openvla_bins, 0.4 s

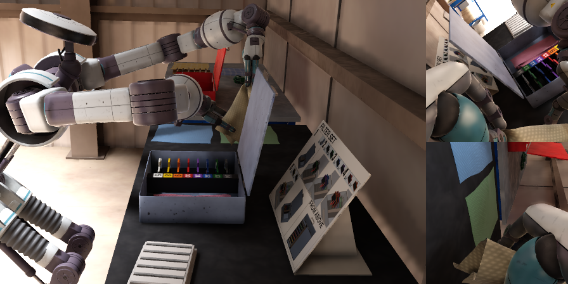R 65 -60 1826, 80 55 22, -3 -33 94, 35, tips 21 31 153, 30 86 154, 6 88 154. L 135 -225 1782, -3 94 34, -2 -34 94, 0, tips 21 -51 151, 29 -69 154, 6 -67 152. Base. Camera 1535, 3 -94 -34

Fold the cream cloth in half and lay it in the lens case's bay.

117 125 129 128 128 128 76 128 127 128 128 128 128 128 128 128 128 128 128 128 128 128 0 128 128 128 128 128 128 128 128 128 128 128 128
